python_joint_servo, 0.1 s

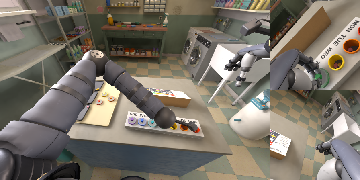R joints 93 45 -57 101 -112 100 -133, 568 -222 339, 0 0 -100, 100 0 0, 96, tips 15 -12 123, 21 106 124, 4 106 125, -13 107 122, -28 104 102. L joints 100 12 -115 118 51 -78 115, 447 -21 60, 0 0 -100, -100 3 0, 8, tips 15 -34 124, 24 -58 126, 6 -56 125, -10 -43 56, -22 -42 51. Torso joints 659. Base. Head 20 42. Camera 129 28 557, 70 25 -67, 34 -94 0
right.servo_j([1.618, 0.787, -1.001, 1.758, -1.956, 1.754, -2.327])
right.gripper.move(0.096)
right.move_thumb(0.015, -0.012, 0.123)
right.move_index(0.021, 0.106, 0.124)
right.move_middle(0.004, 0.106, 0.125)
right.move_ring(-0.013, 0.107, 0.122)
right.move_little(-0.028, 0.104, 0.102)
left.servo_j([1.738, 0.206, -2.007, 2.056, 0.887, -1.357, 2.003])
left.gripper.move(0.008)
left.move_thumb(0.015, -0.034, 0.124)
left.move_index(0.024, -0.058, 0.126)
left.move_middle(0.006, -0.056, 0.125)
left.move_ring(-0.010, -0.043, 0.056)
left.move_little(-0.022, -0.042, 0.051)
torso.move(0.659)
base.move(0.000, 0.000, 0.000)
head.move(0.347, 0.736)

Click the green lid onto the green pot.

right.servo_j([1.617, 0.789, -1.001, 1.761, -1.956, 1.754, -2.325])
left.servo_j([1.740, 0.206, -2.004, 2.059, 0.889, -1.359, 2.004])
left.gripper.move(0.000)
left.move_thumb(0.016, -0.046, 0.120)
left.move_index(0.023, -0.052, 0.124)
left.move_middle(0.006, -0.052, 0.123)
left.move_ring(-0.011, -0.043, 0.056)
left.move_little(-0.021, -0.042, 0.051)
